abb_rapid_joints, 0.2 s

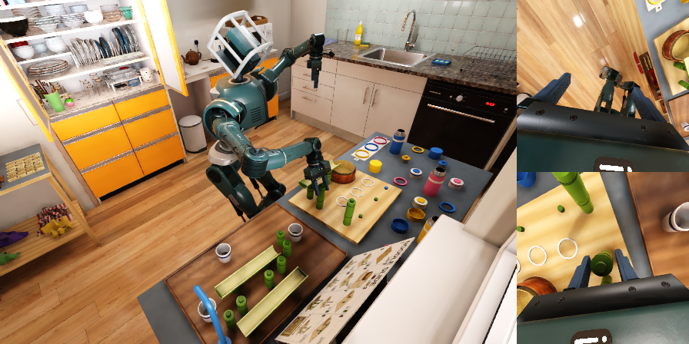R joints 87 44 -102 110 -119 82 -77, 485 -211 128, 32 -19 -93, -53 -85 -1, 43. L joints 146 80 -110 119 -63 115 -116, 302 359 388, 1 0 -100, 34 -94 1, 110. Torso joints 365. Base. Camera 596 -1062 896, -34 71 -62, 92 39 -6
T_ROB_R: MoveAbsJ [87.2,44.5,-101.5,110.3,-118.6,81.8,-77.2], vmax, fine, tool0;
T_ROB_R: g_MoveTo 43.3;
T_ROB_L: MoveAbsJ [146.0,79.9,-109.7,119.1,-63.1,115.5,-116.4], vmax, fine, tool0;
T_ROB_L: g_MoveTo 110.0;
Set_torso [365.2];
Set_base [0.0,0.0,0.0];

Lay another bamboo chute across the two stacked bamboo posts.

T_ROB_R: MoveAbsJ [87.4,44.5,-101.4,110.4,-118.4,82.0,-77.3], vmax, fine, tool0;
Set_base [-0.1,0.0,0.0];
